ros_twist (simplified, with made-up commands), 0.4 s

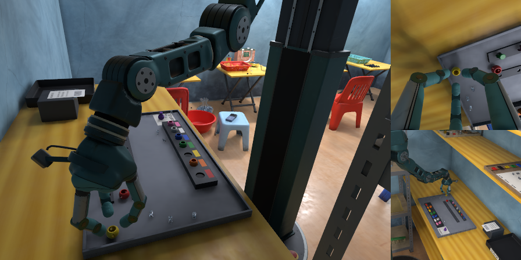R 609 201 51, 0 0 -100, -89 -46 0, 28, tips 0 -23 152, 19 11 153, -19 11 152. Base. Camera 671 536 394, -50 -74 -46, -84 54 5

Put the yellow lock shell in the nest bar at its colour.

twist: {linear: {x: 0.002, y: -0.003, z: -0.029}, angular: {x: 0.00, y: 0.00, z: 0.00}}
gripper: {position: 0.022}
thumb: {thumb_x: 0.000, thumb_y: 0.003, thumb_z: 0.000}
index: {index_x: -0.002, index_y: -0.001, index_z: 0.000}
middle: {middle_x: 0.001, middle_y: -0.001, middle_z: 0.000}
cmd_vel: {linear: {x: 0.000, y: 0.000}, angular: {z: 0.000}}
